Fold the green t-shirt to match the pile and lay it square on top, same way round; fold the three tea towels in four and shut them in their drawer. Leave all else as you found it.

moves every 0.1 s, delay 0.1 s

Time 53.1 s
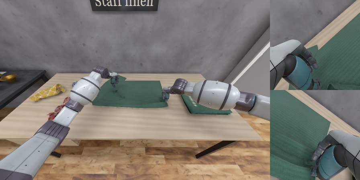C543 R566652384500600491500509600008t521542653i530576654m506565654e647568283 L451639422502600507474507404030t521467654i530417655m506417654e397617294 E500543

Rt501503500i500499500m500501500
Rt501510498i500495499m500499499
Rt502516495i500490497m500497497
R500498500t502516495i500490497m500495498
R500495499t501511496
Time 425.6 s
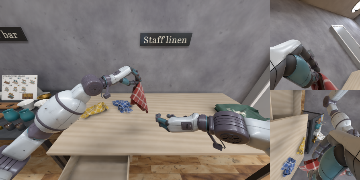C528 R540594343477539589403501475036t522530653i530586655m506586654e669552238 L503553377566558548453582467000t522448651i531431655m505436653e374604290 E500529

R497513503508501502500
R496513503507501502500
R496511504506501501500
R495510504506501501500
R495510504507501501500e497523500
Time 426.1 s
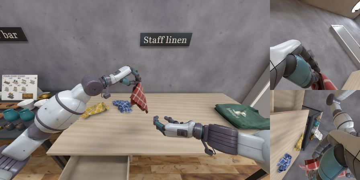C528 R538600345478528593403501476036t522530653i530586655m506586655e668562239 L503553377566558548453582467000t522448651i531431655m505436653e374604290 E500529

R495511504507501501500e496524500
R494512505508501502500e495528500
R493513505508501502500
R492513506508501502500
R491513507509502502500e488542496
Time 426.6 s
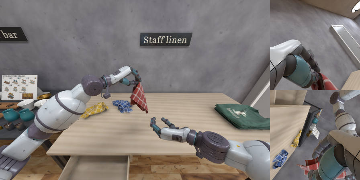C528 R535606348478514597402501478036t522530653i530586655m506586655e665578238 L503553377567557548453582467000t522448651i531431655m505436653e374603290 E500529

R489515509511502502500e484550494
R488515511512502503500e478560490
R487515512512502503500e471569485
R486513515512502502500 L500499500
R487511520511501502500
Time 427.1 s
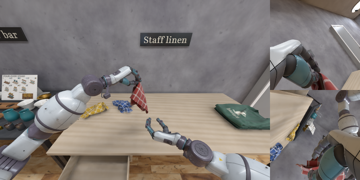C528 R529613354481493598402501481036t522530653i530586655m506586655e652609233 L503553377566558548453582467000t522448651i531431655m505436653e374603290 E500529

R488509524509501502500
R489507525507501501500
R490505525505500501500
R492503521504500501500
R494501515
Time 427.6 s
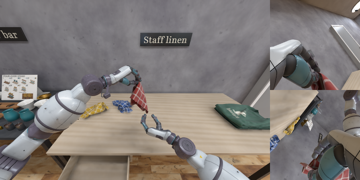C528 R523616367482481596402500482036t522530653i530586655m506586655e633633233 L503553377566558548453582467000t522448651i531431655m505436653e374603290 E500529

R497500508501500500500
R499500502501500500500
hold
hold
hold
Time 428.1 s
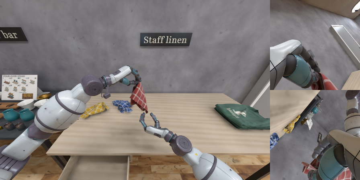C528 R522616369482479596402500482036t522530653i530586655m506586655e630635234 L503552377566557548453582467000t522448651i531431655m505436653e374603290 E500529

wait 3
Rt500501500i500499500
R501498501t500504500i500496500m500496500
R502497502t500504499i500498499m500499499
R502495503t501516496i500490497m500495498
R502495504t500502500i500498500m500497500
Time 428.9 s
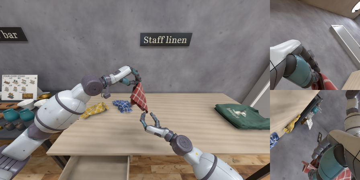C528 R523615370482479596402500482029t522534653i530583654m506584654e631634235 L503552377566557548453582467000t522448651i531431655m505436653e374603290 E500529

R502494504t500505499i500497500m500498500
R502495505t501516495i499490497m500494498
R501496506t500496501i500502501m500501501
R500497507t500504500i500497500m500497500
R499497508t499488504i500507503m500502502
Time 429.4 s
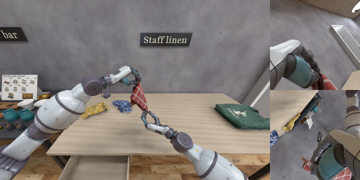C528 R524613372482479596402500482014t522544651i530576653m506580654e633632238 L503552377566557548453582467000t522448651i531431655m505436653e374604290 E500529

R499497508i500504501
R498498508
R497499507t500497500m500501500
R498500506
R499500504t500499500
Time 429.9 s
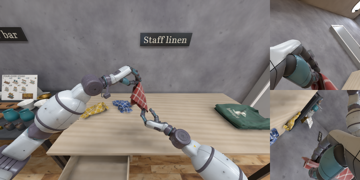C528 R522612376482479596402500482024t521536653i530581655m506581655e632631243 L503552377566558548453582467000t522448651i531431655m505436653e374603290 E500529

hold
hold
R500500500
hold
hold
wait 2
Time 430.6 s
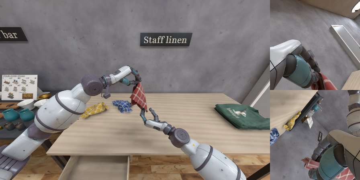C528 R522612377482479596402500482026t521535653i530581655m506581655e632631243 L503552377566557548453582467000t522448651i531431655m505436653e374603290 E500529

hold
hold
R500499502t500503500i500497500m500497500
R500499505t500506500i500495500m500495500
R500499506i500495500m500495500
R500500505t500504499i500497499m500499499
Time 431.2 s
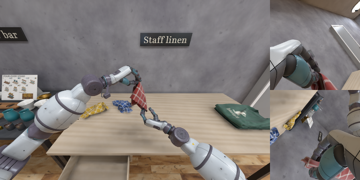C528 R522611379482479596402500482016t521540653i530577655m506576655e631631245 L503552377566557548453582467000t522448651i531431655m505436653e374603290 E500529

Rt501515496i500490497m500495498
Rt500501500i500499500m500499500
Rt501508498i500495499m500497500
R499500500t499494502i500504502m500501501
R499500501t500499501i500499501m500497500
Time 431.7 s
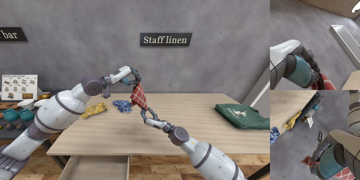C528 R522611380482479596402500482004t522548652i530571654m506573654e631631245 L503552377566557548453582467000t522448651i531431655m505436653e374603290 E500529

Rt499499502i500498501m500496501
Rt500503500i500495500
Rt500504500i500495500m500495500
Rt500505500i500495500m500494500
Ri500494500m500494500
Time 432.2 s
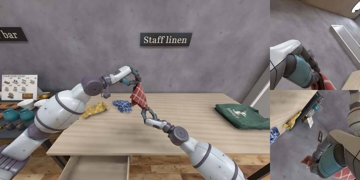C528 R522611380482479596402500482000t521547654i530568655m506567655e631631245 L503552377566557548453582467000t522448651i531431655m505436653e374603290 E500529

Rt500506499i500493499m500494499
Rt501511497i500491497m500495498
Rt503527490i499482493m501490495
Rt505541481i498474487m502486492
Rt505543479i498472486m502484491
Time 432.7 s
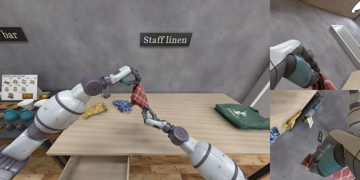C528 R522611380482479596402500482000t522547654i530564655m506566656e631631245 L503552377566557548453582467000t522448651i531431655m505436653e374603290 E500529

Rt505543479
hold
hold
hold
hold
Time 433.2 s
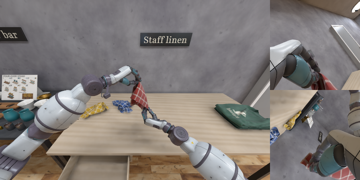C528 R522611380482479596402501482000t522548654i530565655m511565655e631630245 L503552377566557548453582467000t522448651i531431655m505436653e374603290 E500529

hold
R501499500
R505495500497500500500 L499499500
R511490501495499499500 L497498499
R518484502492498498500 L494497498
R520482502490497498500 L493498498
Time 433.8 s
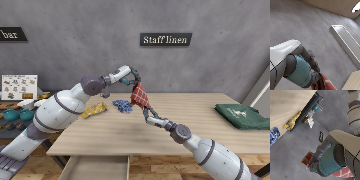C528 R526608380481486597402501480000t522548654i530565655m511565655e642617250 L502552377567557548453582467000t522448651i531431655m505436653e373603289 E500529

R520479502490497498500 L492497498
R517482502490497498500 L492498498
R515481503490497498500 L493497499
R513482503491497498500 L493497499
R511483504492497498500 L493498499
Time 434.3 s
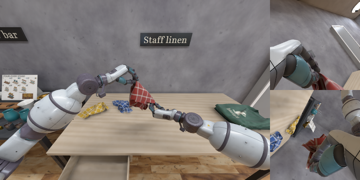C528 R535598381476504597403500476000t522548654i530565655m511565655e657584258 L498550376567557548453582467000t522448651i531431655m505436653e369601287 E500529

R509484503492497498500 L494498499
R508481504493497498500e507459508 L494497499
R507479504493496498500e505464506 L493497499
R507480504492496498500e504468505 L493498499
R507478504491496497500e503469505 L492497499
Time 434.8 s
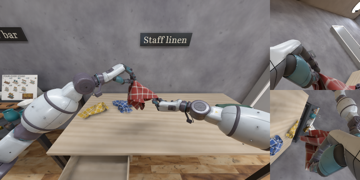C528 R539588383470517594405500469000t523548654i530565655m511565655e661564262 L494549375567557548453582467000t522448651i531431655m505436653e366599285 E500529

R509472506490495496500 L490497499
R509463507489494496500 L488496498
R507465506487494496500 L488497498
R506470506487495496500 L490498499
R504474506487497498500 L493499500
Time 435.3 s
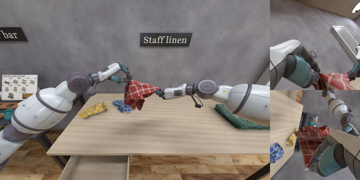C528 R543573385463537585408500460000t523548654i530565655m511565655e660550266 L489548375566557548453582467000t522448651i531431655m505436653e362597282 E500529

R502479505486499501500 L495500500
R501482504486501504500 L496500500
R500483504486503505500 L496500500
R500483504486503505500 L496500500
R500483504486503506500 L496499500
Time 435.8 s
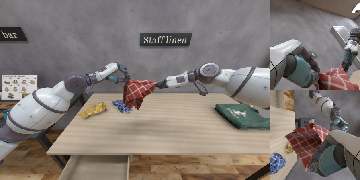C528 R543563386461556573408484464000t523548654i530564655m511565655e657544271 L486548375566557548453582467000t522448651i531431655m505436653e360596281 E500529

R501485504486504506500 L496500500
R501486504486504505500 L497500499
R501485504486503505500 L497500499
R501487504486503506500 L497499500
R501488504485504506500 L497500500
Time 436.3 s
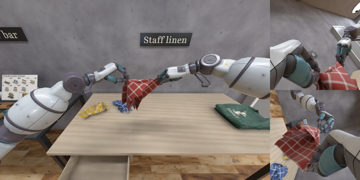C528 R543556388459569559409466476000t522548654i530565655m512566656e655540275 L485548375567557548453582467000t522448651i531431655m505436653e359595280 E500529

R501488504486504505500 L497499500
R501489504486504505500e496490506 Le496496498
R501490503486504506500e496491505 L497500500
R500491504486504506500 L497500499
R500493504486503506500
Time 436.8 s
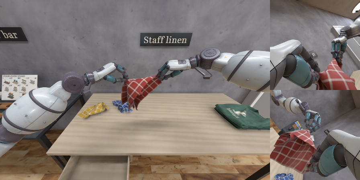C528 R543550389454578542412453493000t522548654i530565655m512566656e652536279 L484548375567557548453582467000t522448651i531431655m505436653e358594279 E500529

R500494504486503505500 L498500500
R500495504486504505500
R499495504486504505500 L498499500
R499496503486503505500
R499497503488503505500
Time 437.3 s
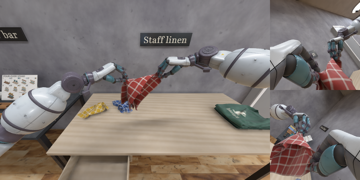C528 R542548390448582523417445511000t522548654i530565655m512566656e649534283 L483548375566557548453582467000t522448651i531431655m505436653e358594279 E500529

R500500503490503504500
R500501503493503503500
R500500502495502502500
L499500499
R500500500
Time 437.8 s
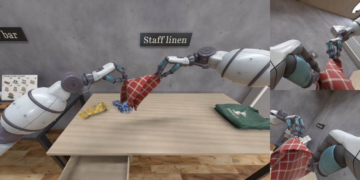C528 R542547390445582514421443521000t522548654i530565655m512566656e648534284 L483548375566557548453582467000t522448651i531431655m505436653e358594278 E500529

hold
hold
hold
Lt504469485i498526488m502507496
Lt502486494i498512494m501497499
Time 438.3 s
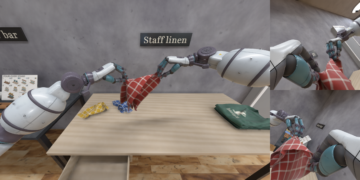C528 R542547390445582514421443521000t522548654i530565655m512566656e648534284 L483548375566557548453582467000t521448651i530431655m505435653e358594278 E500529

Lt501511501i500491499m501483502
Lt500524502i501482500m500479502
Lt499527502i500481500m500479502
Rm495484491 Lt499517501i500489500m500490500
Lt500505500m500497500
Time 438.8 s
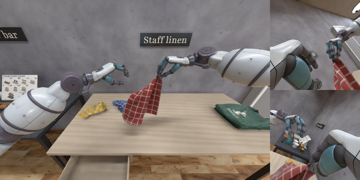C528 R542548390445582515421443521000t521548654i530564655m510566656e649534284 L483548375566557548453582467041t521472653i530411655m506411655e358594278 E500529

Lm500501500
R500498500500501500500 L498500498
R499495501499502499500 L494500493
R498491501499504498500 L487500488500499500500
R496487501499507497500 L480500483
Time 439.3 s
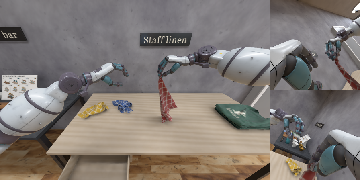C528 R541546391447583516421444524000t521550654i530564655m504561654e648532283 L480548372566557548453582467041t521473653i530411654m506412654e354593274 E500529

R495484501499509496500 L476499480500499500500
R495481502499509496500 L474499481500498499500
R495480503498509495500 L474500485499497500500
R495480504498510495500 L476501491499497501500
R494478504498510495500e494466495 L476503497498495502500
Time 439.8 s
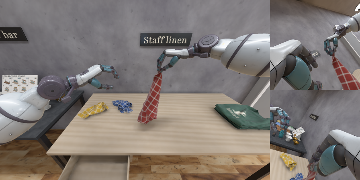C528 R539536393456587521422452539000t521550654i530564655m504561653e647521282 L467548364564558551455582464041t521473653i530411654m506412654e344587259 E500529

R492476504498510496500e492464495 L474509501496491503500
R490472503498511496500e490466497 L472513503495489505500
R490474503498511496500e488467498 L472520505494488505500
R491474504498510496500 L475520506495487505500
R493482503498510496500 L480521506494488505500
